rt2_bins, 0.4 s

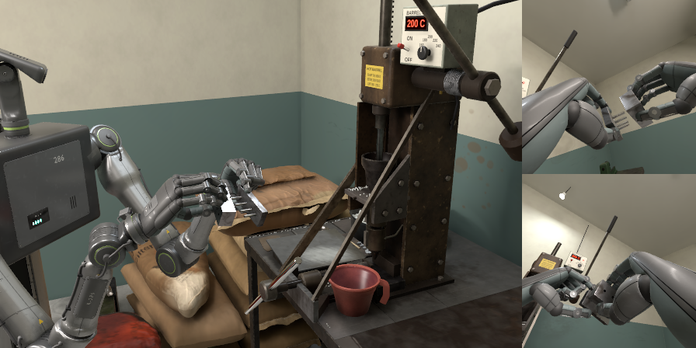R 681 -50 460, 71 68 -18, 31 -8 95, 33, tips 21 26 148, 24 78 149, 5 77 148, -15 75 144, -32 74 129. L 718 5 444, 63 -73 -27, -32 7 -95, 19, tips 17 -31 148, 17 -81 149, 8 -53 75, -12 -51 66, -26 -50 61. Camera 1165 -909 817, -39 87 -30, 92 40 -3

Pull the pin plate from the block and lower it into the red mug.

0 128 128 128 128 128 128 214 127 128 129 128 128 128 128 128 128 128 128 128 128 128 128 131 131 127 128 128 128 248 128 128 128 128 128 128 128 128 128 128 128 128 128 128 128
